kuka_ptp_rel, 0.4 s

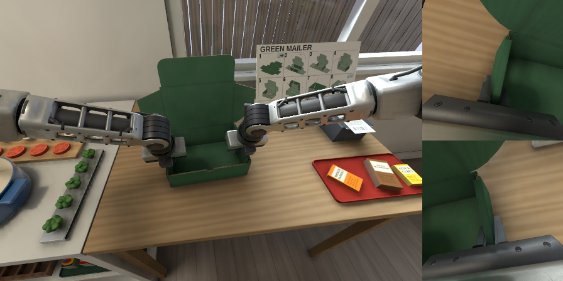R joints 92 37 -117 105 61 -57 76, 488 -148 31, 37 2 -93, 7 -100 0, 9. L joints 92 24 -117 103 61 -64 94, 473 82 31, 37 3 -93, 7 -100 0, 9. Torso joints 418. Base. Head -7 46. Camera 120 -10 473, 69 -8 -72, -12 -99 0

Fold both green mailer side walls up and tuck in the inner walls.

R: PTP_REL {A1 -1.86, A2 -4.07, A3 0.87, A4 -4.76, A5 0.36, A6 -0.87, A7 2.95}
R: GRIP(21.8)
L: PTP_REL {A1 -0.11, A2 0.95, A3 -1.80, A4 -4.90, A5 1.31, A6 5.66, A7 -7.93}
L: GRIP(21.9)
